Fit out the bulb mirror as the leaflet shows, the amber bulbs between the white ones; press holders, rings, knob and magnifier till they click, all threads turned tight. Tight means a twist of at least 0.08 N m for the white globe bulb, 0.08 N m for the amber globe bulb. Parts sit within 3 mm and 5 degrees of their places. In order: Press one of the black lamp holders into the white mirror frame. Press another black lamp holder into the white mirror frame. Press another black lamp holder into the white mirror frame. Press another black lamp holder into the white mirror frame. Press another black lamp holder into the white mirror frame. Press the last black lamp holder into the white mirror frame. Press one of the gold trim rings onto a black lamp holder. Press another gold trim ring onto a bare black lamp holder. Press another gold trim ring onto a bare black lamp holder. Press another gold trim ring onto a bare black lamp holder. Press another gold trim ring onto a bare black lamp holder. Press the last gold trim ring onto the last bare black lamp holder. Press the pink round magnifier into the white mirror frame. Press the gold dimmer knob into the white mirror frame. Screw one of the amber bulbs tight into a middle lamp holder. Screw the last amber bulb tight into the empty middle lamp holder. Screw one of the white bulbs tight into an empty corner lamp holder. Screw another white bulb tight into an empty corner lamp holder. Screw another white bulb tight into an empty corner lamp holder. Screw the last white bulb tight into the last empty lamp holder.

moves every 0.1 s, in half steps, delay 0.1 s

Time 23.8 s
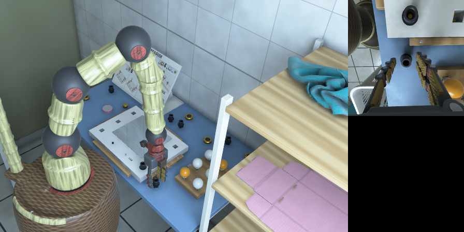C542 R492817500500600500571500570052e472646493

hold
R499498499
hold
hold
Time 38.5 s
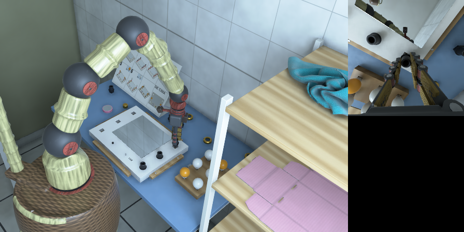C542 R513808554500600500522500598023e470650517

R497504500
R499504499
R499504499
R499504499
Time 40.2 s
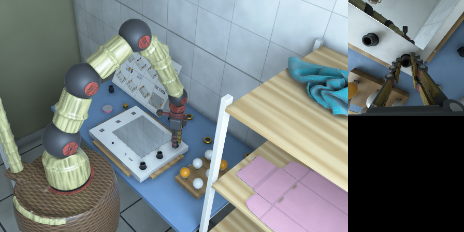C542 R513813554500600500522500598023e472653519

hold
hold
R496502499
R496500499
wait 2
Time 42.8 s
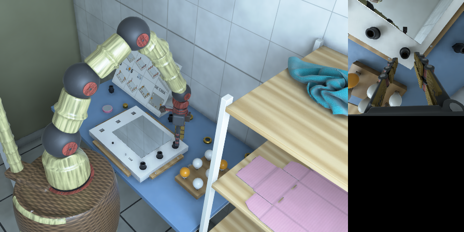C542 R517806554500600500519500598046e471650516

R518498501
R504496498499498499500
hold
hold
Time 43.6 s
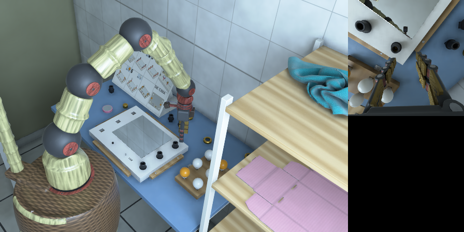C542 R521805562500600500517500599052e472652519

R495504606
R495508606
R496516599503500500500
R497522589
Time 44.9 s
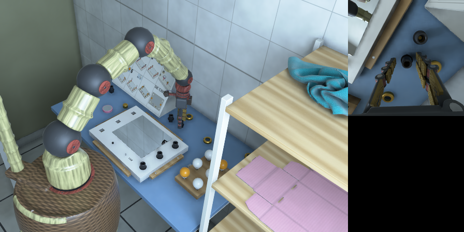C542 R521818596500600500517500599052e473672541

hold
hold
R499494499
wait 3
R499498499500500500464
hold
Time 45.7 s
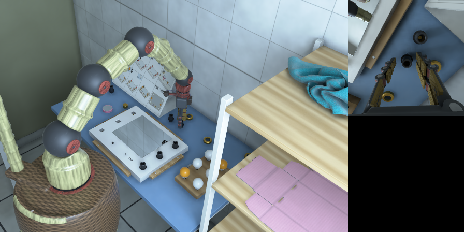C542 R521818596500600500517500599052e473672540

R499496499
hold
hold
hold
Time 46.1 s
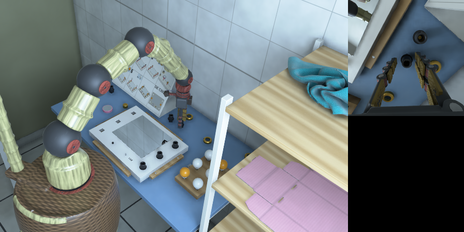C542 R521818596500600500517500599044e473672541

hold
hold
hold
hold
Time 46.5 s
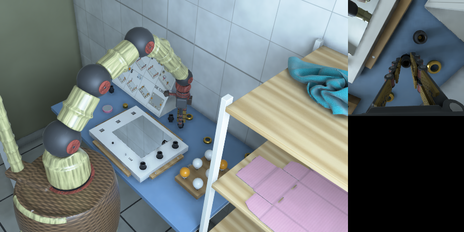C542 R521818596500600500517500599023e473672541

R499496499500500500492
hold
R496484499500498500500
R493462499500494500500
R479438502500492500500
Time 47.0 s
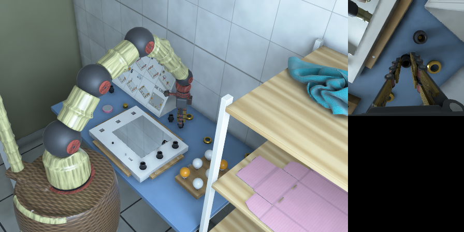C542 R521817596500600500516500599023e473671540

R452428508500490500500
R429432516500490500500
R412450520499492501500
R403468523499492501500
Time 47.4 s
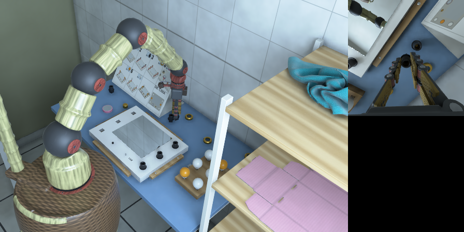C542 R512803598501600501510499600023e465661538

R399480525499492501500
R398488523500490500500
R398496520501490501500
R398502520500492503500
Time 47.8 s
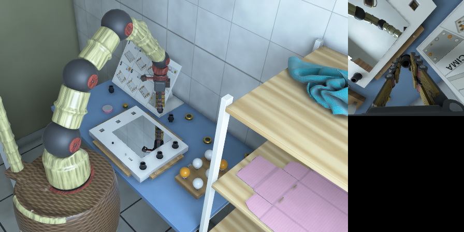C542 R491799604501600500503500600023e453655539

R399508522500492503500
R405516521500490503500
R410522518501490501500
R430526515501492501500
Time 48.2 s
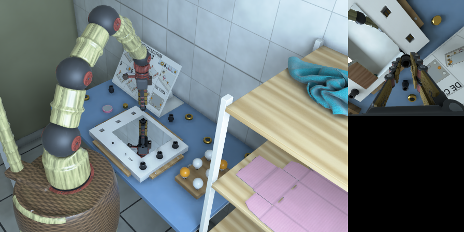C542 R467802610500600500495500600023e440654544

R458528508501492501500
R482520502501494501500
R496508499
hold
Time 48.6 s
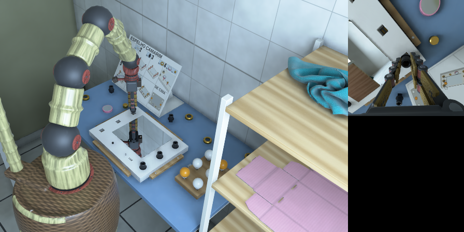C542 R459807612500600500491500600023e437657547

hold
hold
hold
hold
R503498497
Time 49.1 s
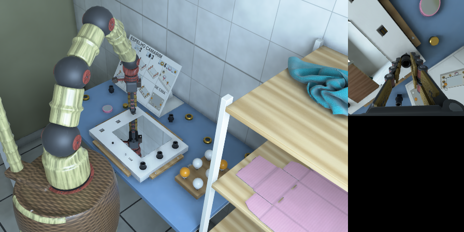C542 R459808612500600500490500600023e437657547

hold
R503496497
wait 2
R503500497
R504502498
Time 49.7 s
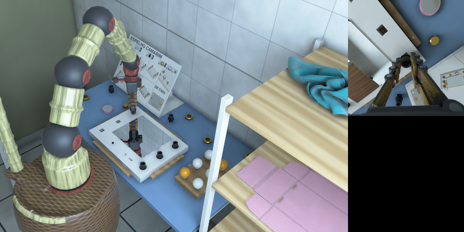C542 R459808612500600500491500600023e438657547

R503504497
R500506497
R500506497
R500504497
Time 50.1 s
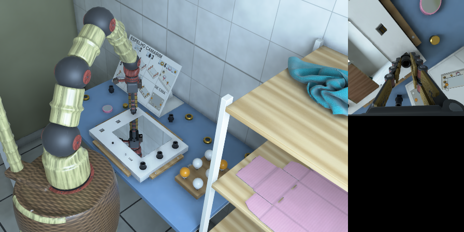C542 R459809612500600500491500600023e438658548

R501504496
R501504496
hold
hold
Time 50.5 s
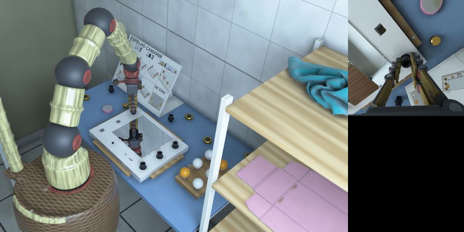C542 R459811612500600501491499600023e438659549

R501504496
R501508496
R501510496
R501510496
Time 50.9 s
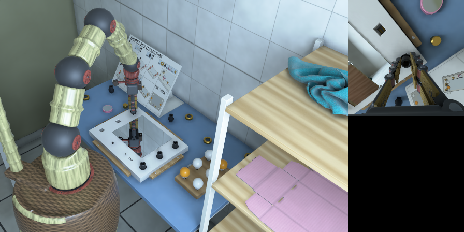C542 R459812612500600501491499600023e438660549

R501508496
R501510496
R501512496
R501512496
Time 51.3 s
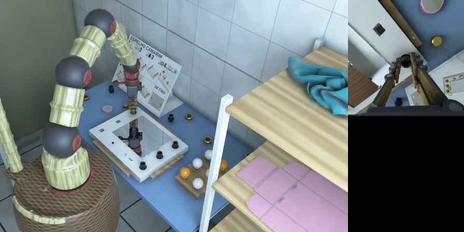C542 R459813612500600501491499600023e439660550

hold
hold
R501502496
R501500496
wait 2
R500496497
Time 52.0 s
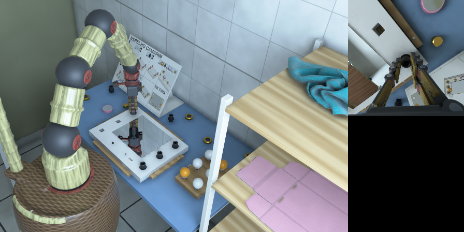C542 R459814612500600501491499600023e439661550

hold
hold
hold
R500496497500500500515
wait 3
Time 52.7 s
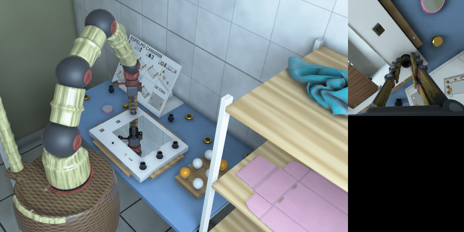C542 R459814612500600501491499600023e438661550

hold
hold
hold
hold
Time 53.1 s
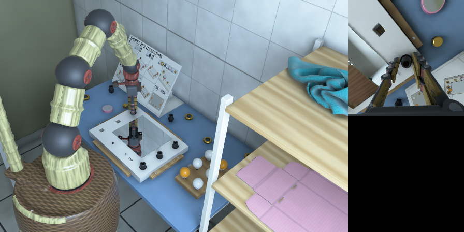C542 R459813612500600500491500600038e438661550

hold
hold
R503482497500484500514
R504468498500468500500
R511458502500462500500
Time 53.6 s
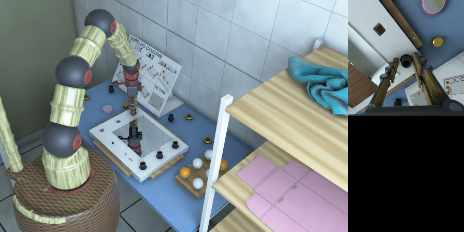C542 R459812612500600500483500598038e438659549

R522460506500462500500
R542472519500464500500
R561486528499464499500
R568498535499464499500
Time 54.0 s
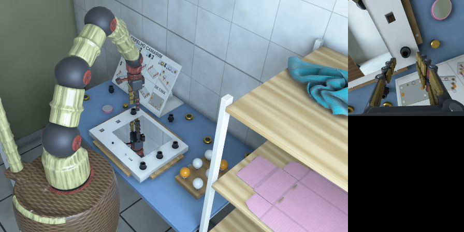C542 R464805614500600501459499591052e440658547

R562504532500464500500
R546504520500464500500
R530500511501466499500
R514498505501478499500
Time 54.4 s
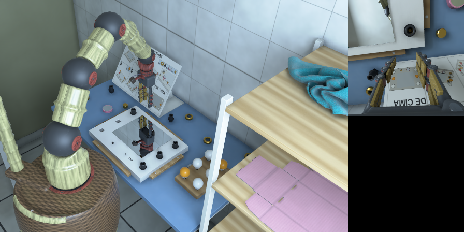C542 R477806621499600499436500577052e447664551

hold
hold
R500498497
hold
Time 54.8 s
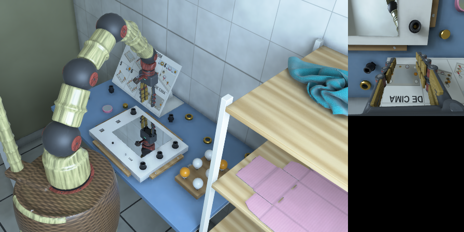C542 R479806622500600500428500570052e448665551

hold
R518494481500504500500
R535490462500506500500
R555488442500508500500
R567490429500508500500
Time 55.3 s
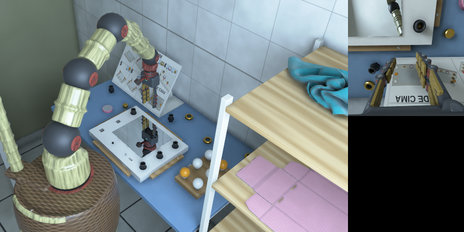C542 R482806619500600500430500572052e449664549

R577498430500508500500
R582506445500508500500
R580520478500508500500
R570532504499508499500
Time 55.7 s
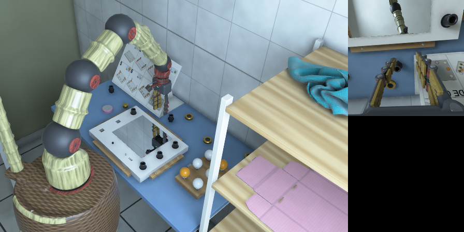C542 R498806605500600500435499576052e458661542

R546536515499508499500
R522534515501508499500
R505530507501508499500
R497524500500506497500
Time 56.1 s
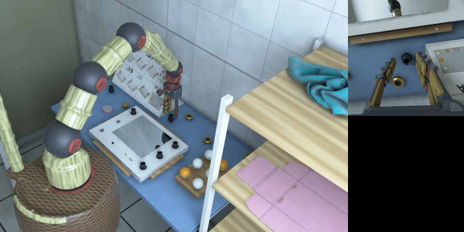C542 R509814607499600500439500580052e465671545

R496512499
hold
R500496500
hold
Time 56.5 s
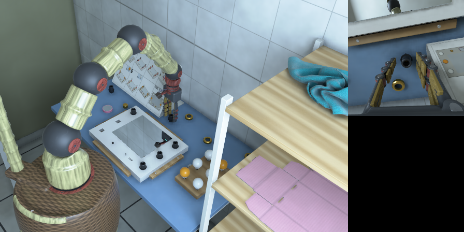C542 R509818607500600500442500581052e466673546

R499498499501500501464
R499496499
hold
hold
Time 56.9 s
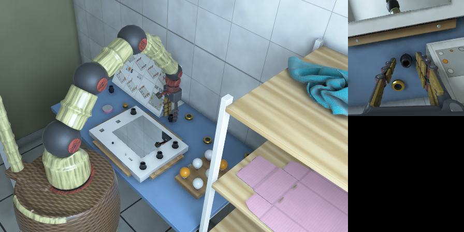C542 R509818607499600500442500581052e466673546

hold
hold
hold
hold
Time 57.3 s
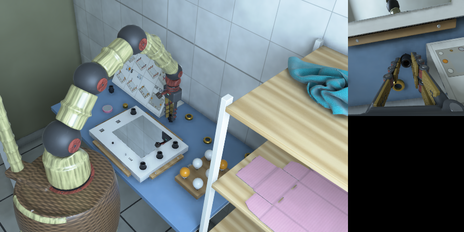C542 R509818607499600500442500581023e466673546

hold
hold
R499494499500500500492
R493476496500490500500
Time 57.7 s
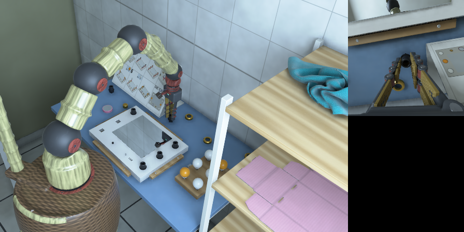C542 R509818607499600500442500581023e466673546

R481456494501480499500
R453448489501474499500
R421454482499474499500
R404462480497474500500
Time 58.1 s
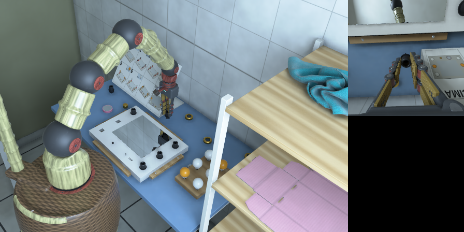C542 R499809605501600501428500570023e459663543

R399472481499474501500
R400480479499474501500
R398484478499476501500
R398486478499476501500
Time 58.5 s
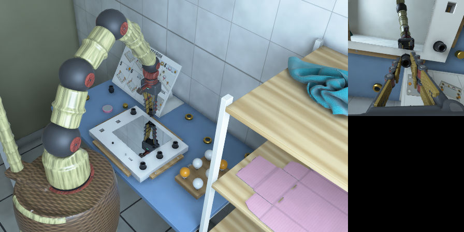C542 R480804602501600500418501557023e450656541

R398488478499474501500
R397494477500474503500
R398498478500474503500
R404504478499474501500
